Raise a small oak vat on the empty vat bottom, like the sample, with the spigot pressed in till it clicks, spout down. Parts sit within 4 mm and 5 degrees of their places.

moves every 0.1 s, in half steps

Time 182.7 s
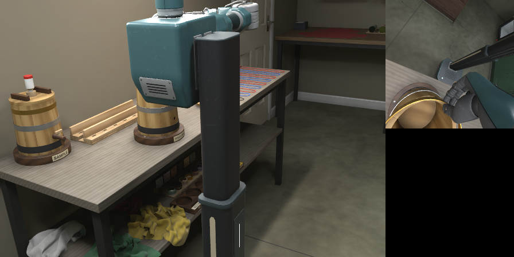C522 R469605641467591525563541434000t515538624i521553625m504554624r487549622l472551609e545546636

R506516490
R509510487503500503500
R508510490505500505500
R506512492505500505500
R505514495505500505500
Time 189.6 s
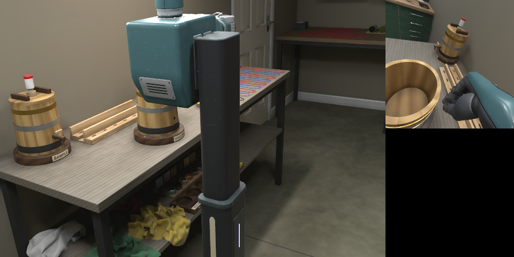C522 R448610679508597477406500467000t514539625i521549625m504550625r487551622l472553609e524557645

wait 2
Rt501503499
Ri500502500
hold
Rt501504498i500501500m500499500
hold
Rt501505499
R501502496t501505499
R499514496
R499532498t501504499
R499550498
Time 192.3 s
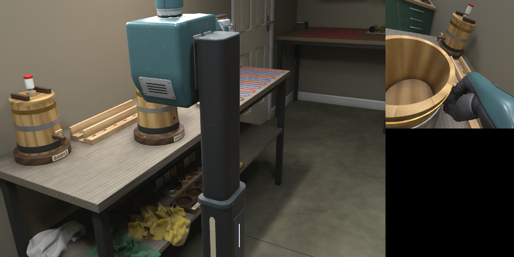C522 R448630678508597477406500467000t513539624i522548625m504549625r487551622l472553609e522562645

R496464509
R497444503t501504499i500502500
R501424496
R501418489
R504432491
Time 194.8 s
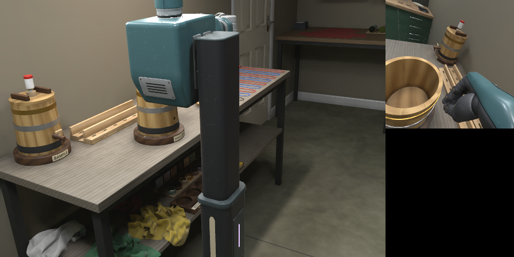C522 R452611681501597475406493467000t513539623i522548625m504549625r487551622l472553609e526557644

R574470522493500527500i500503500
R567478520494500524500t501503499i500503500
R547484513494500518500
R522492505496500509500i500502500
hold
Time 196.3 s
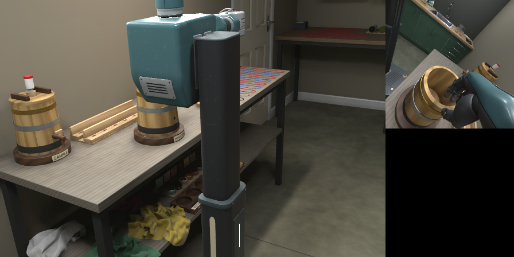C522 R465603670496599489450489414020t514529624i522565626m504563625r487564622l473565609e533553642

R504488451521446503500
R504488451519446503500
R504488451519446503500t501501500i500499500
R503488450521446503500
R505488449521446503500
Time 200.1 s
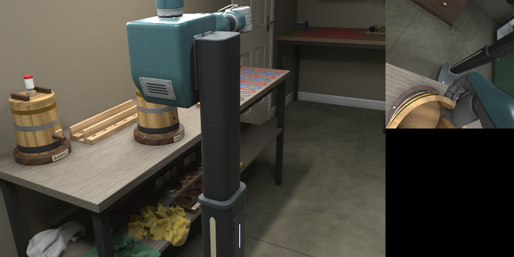C522 R468611643476594524565534432022t515530624i522565626m503569628r487564622l473566609e539550639

R494440500
R497434495m500497498
R500444494m500490496
R502468493m500490496
R501488496m500494497
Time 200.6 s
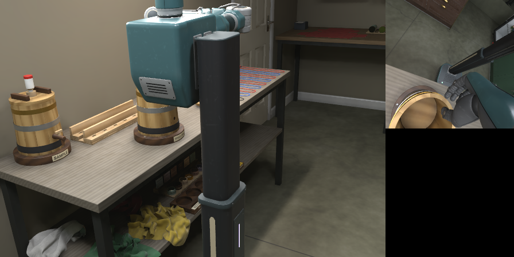C522 R467599643476594525565534432019t515530624i521563625m504565626r487564622l473566609e539549639

hold
hold
Ri500501500
Rt500493502i500511501m500504501r500501500
Rt498471501i500534498m500522501r500512501l499505500
Rt498452494i500548492m500546495r499532500l497521499
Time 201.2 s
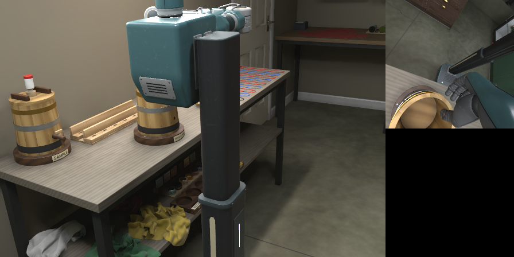C522 R467599643476594525565534432037t515521626i521576626m504571626r487567622l472567609e539549639

Rt500445482i499549484m500556485r500551491l496541490
Rt501461482r500553482l495546480
Rt499479486i500519488m501519490r501535483l498533480
Rt500491493m501509494l502516487
Rt501497497l503507492
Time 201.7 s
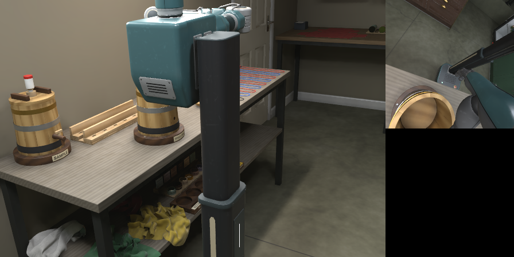C522 R467599643476594525565534432096t514464607i521629608m504627611r487629606l468620589e539549639

Ri500501499l502505495
B499497500
B499493500
Rl500501499 B499487501
B498482500
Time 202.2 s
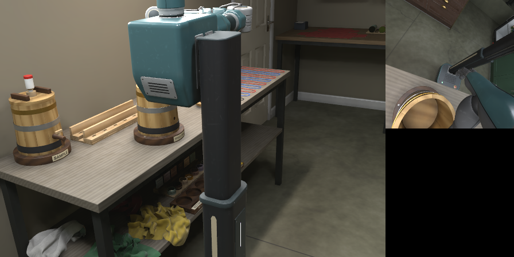C522 R469599644476594525565534433096t515463607i521630607m504630609r488630605l469625584e540549642

R502500499 B497477500
B496473500
B496469501
B496465501
B495462501
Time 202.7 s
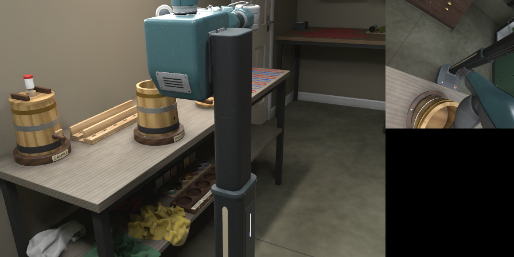C522 R478599657476594525566534433096t515463607i521630607m504630609r488630605l469625583e550549654

B495459501
B494457501
B494455501
B494453501
B494452501
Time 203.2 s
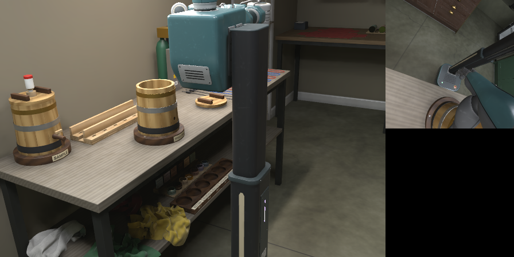C522 R493599676476594524566534433096t515463607i521630607m504630609r488630605l469625583e564549673

B494452500
B494453500
B494453501
B494454501
B494456501
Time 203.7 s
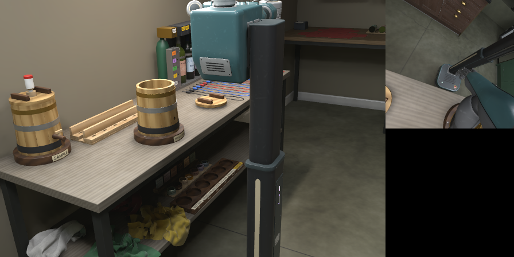C522 R509599696476594524566534433096t515463607i521630607m504630609r488630605l469625583e580549694

B495459501
B495461501
B496465501
B496468500
B497473500
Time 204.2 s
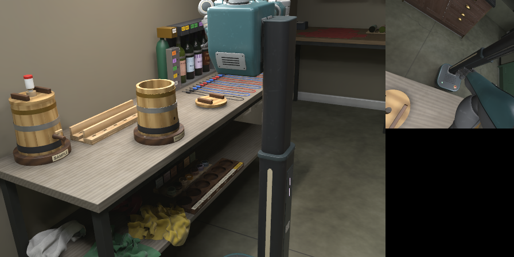C522 R521599713476594524566534433096t515463607i521630607m504630609r488630605l469625583e592549710

B497477500
B497482501
B498486501
B499491500
hold
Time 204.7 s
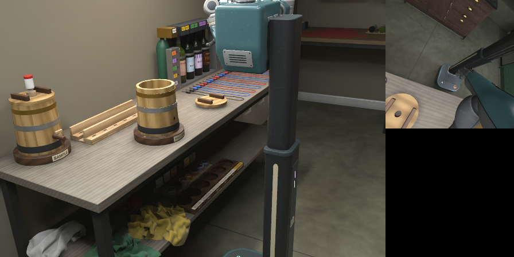C522 R527599720476594524566534433096t515463607i521630607m504630609r488630605l469625583e598549717

hold
hold
R498516509496516501500t500505504i500495504m500495504r500495504l501496505
R496534526492532500500
R493546537489544499500t500504504i500495504m500495504r500495504l501496505
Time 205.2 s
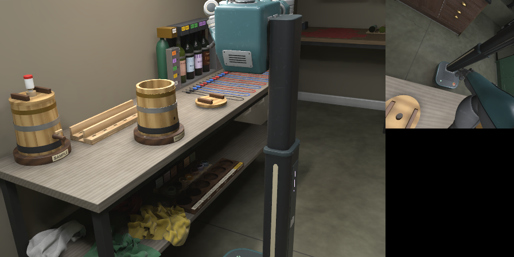C522 R526603722479595524558532425096t515467609i521626610m504626612r488627608l470622587e598549718

R490552540487550499500t500503503i500496504m500495504r500496504l501496504
R490554540486552502500i500496503r500496503l501497503
R489554538486552502500t500503502i500497503
R490554540487552499500i500499500m499500500r500499501
R490554540487552499500i500498501m500499500
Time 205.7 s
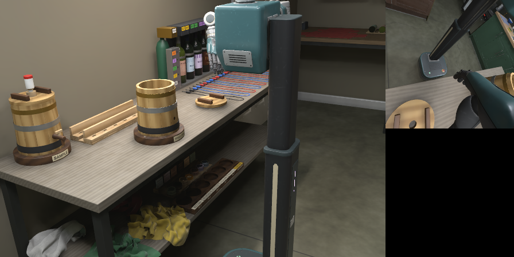C522 R523618734491598519515520403096t515471613i521621614m504622615r488622612l471618591e594554719

R490554540488552501500i500499500
R492554541488552501500t500501501
R492554541488552501500t500506503i500497502m500498501
R492554541488552501500t500502501i500501500m500501500
R492554541487552499500t500499499m500501500
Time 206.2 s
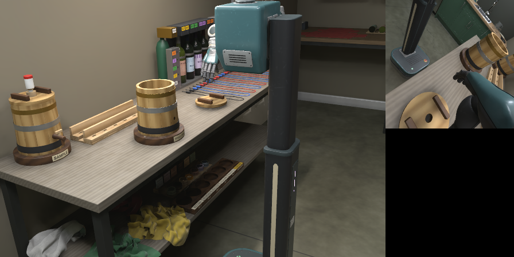C522 R521633745498600509466507406096t515475615i521619615m504620616r488622612l471618591e589560721

R492554539487550499500
R493546535490544501500
R494536526494536502500
R497520513498520501500
hold
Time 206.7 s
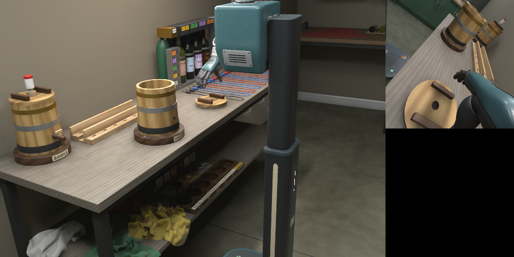C522 R519645754500600500435500424096t515473614i521621614m504621616r488622612l471618591e584567721

R501498496500500500500
hold
R501500496
R496512485
R491524473502498499500
R492534479
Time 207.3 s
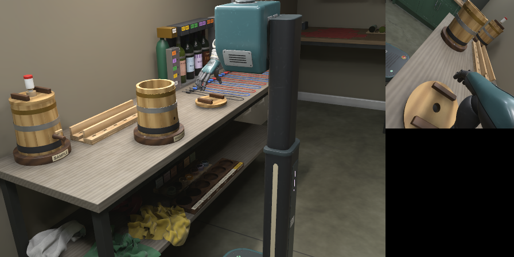C522 R518647751500600500435500424096t515473614i521621614m504621616r488622612l471618591e584567721

R497540490e484518500
R501544496e480520501
R499542498
R501540498
R501534496
